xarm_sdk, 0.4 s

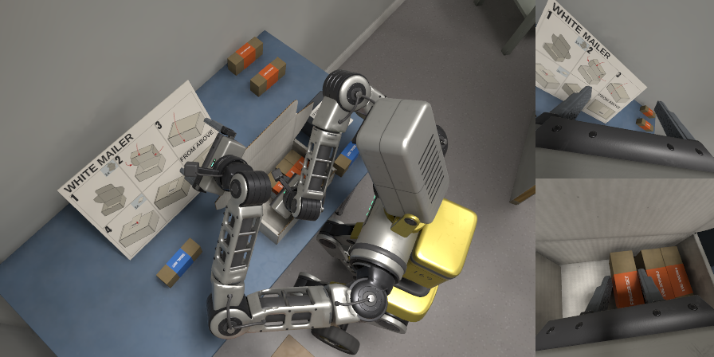R 354 -5 60, 49 -40 -77, -22 -92 33, 46. L 509 119 371, 79 -34 -51, -5 -87 49, 110. Base. Camera 198 462 1217, 16 -38 -91, -89 -45 3
right.set_servo_cartesian([353.8, -4.7, 60.4, 156.9, -32.6, -0.8])
right.set_gripper_position(355)
left.set_servo_cartesian([508.8, 119.2, 371.2, 136.0, -45.0, 30.7])
left.set_gripper_position(850)
base.move(0.0, 0.0, 0.0)

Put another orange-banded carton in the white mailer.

right.set_servo_cartesian([354.6, 1.0, 99.1, 157.6, -32.2, 1.3])
left.set_servo_cartesian([508.8, 119.3, 371.2, 136.0, -45.0, 30.7])
base.move(-0.2, 0.0, 0.0)
